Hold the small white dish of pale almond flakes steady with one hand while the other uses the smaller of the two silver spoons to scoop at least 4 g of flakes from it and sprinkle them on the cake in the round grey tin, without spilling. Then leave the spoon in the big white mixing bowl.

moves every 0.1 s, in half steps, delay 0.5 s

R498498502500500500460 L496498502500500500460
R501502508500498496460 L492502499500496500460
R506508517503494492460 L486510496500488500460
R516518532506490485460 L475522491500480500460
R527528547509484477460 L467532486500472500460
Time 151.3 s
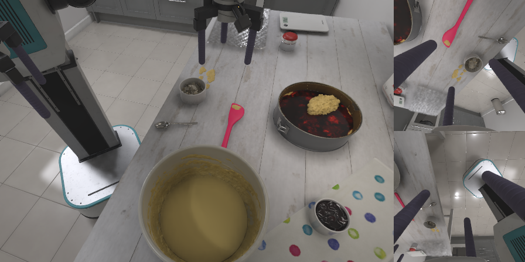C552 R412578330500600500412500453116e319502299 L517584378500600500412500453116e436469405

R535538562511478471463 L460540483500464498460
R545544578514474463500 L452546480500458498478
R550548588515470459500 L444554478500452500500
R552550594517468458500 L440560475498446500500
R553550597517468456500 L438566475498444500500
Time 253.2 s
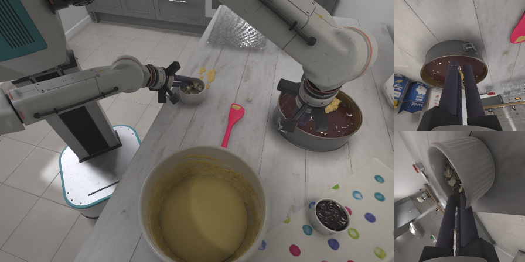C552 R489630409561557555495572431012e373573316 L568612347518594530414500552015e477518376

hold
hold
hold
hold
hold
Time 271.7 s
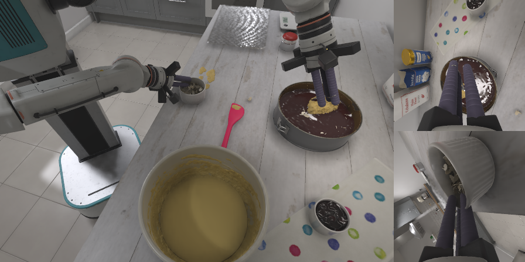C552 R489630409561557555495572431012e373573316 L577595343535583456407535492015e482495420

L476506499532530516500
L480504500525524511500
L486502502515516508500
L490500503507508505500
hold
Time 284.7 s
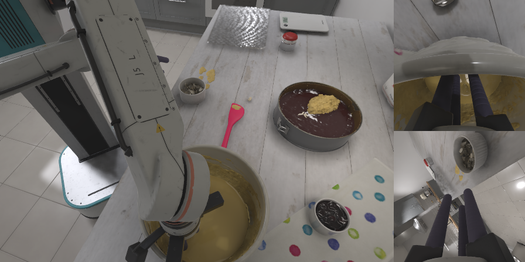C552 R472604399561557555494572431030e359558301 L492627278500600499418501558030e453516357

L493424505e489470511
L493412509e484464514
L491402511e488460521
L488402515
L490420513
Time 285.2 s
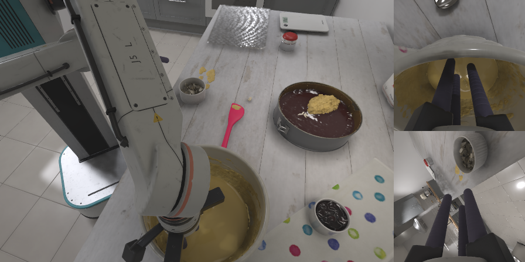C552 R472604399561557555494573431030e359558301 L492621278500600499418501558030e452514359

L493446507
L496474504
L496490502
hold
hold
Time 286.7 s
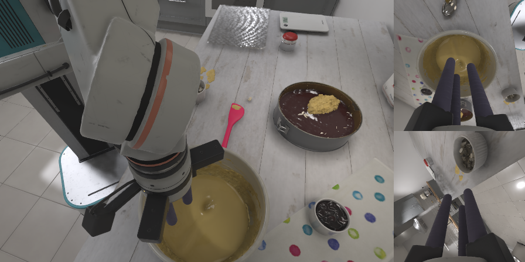C552 R472604399561557555494572431030e359558301 L490592281500600499418501558030e448498367

hold
hold
hold
hold
hold
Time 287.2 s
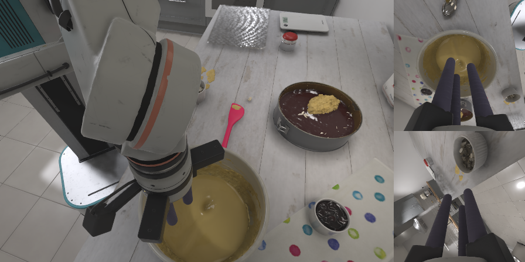C552 R472604399561557555494572431030e359558301 L490592281500600499418501558030e448498367

hold
hold
hold
hold
hold
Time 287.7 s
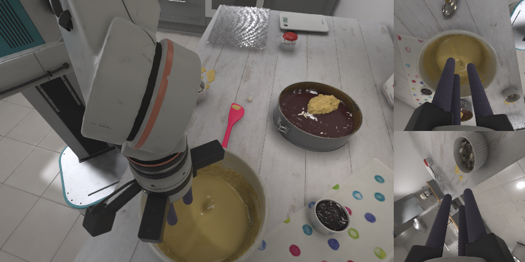C552 R472604399561557555494572431030e359558301 L490592281500600499418501558030e448498367

hold
hold
hold
hold
hold
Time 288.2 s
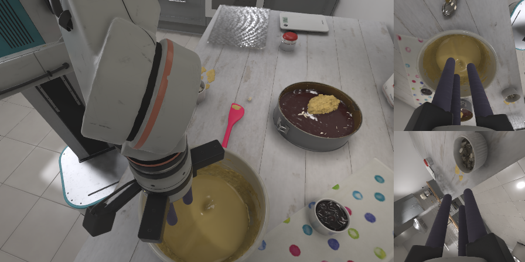C552 R472604399561557555494572431030e359558301 L490592281500600499418501558030e448498367

done
